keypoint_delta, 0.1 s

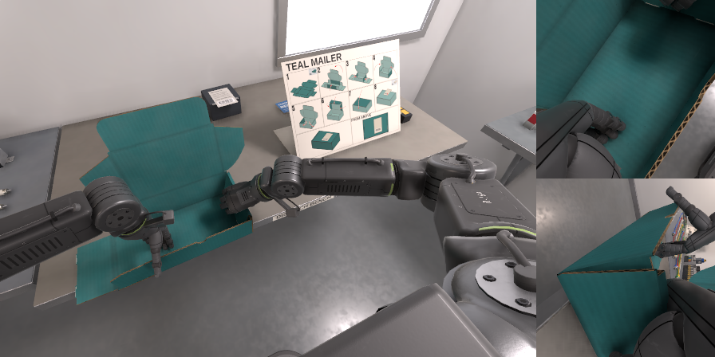R -79 537 379, -22 82 53, -90 4 -44, 20, tips 10 25 103, 18 59 105, 3 56 104, -10 54 101, -23 54 92. L -231 530 230, 14 86 -50, 16 -52 -84, 81, tips 13 13 102, 18 -89 104, 4 -88 105, -10 -90 102, -23 -87 86. Base. Camera 570, 0 75 66, 100 0 0

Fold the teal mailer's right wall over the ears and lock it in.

R502500503495500497503499501t499500500i500496499m500498499r500499500l500500500 L498516500504489493506498488t500497501i500500500m503485498r500500500l500499499 B500500500
